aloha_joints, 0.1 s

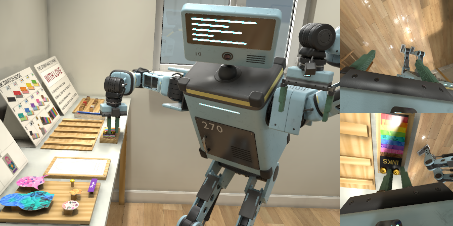R joints 131 114 -95 139 -91 94 145, 261 -469 853, 0 0 -100, -86 51 0, 22. L joints 33 122 37 117 -43 103 -137, 327 338 1135, 0 0 -100, 0 -100 0, 110. Torso joints 327. Base. Camera 1310 581 1378, -78 -56 -28, -59 80 7
[0.583, 2.129, 0.644, 2.037, -0.755, 1.801, -2.388, 1.00, 2.278, 1.998, -1.664, 2.419, -1.584, 1.634, 2.525, 0.20, 0.327, 0.000, 0.000, 0.000]

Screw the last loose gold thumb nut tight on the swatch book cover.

[0.583, 2.129, 0.644, 2.037, -0.755, 1.801, -2.388, 1.00, 2.281, 1.997, -1.652, 2.419, -1.574, 1.644, 2.525, 0.28, 0.327, 0.000, 0.000, 0.000]
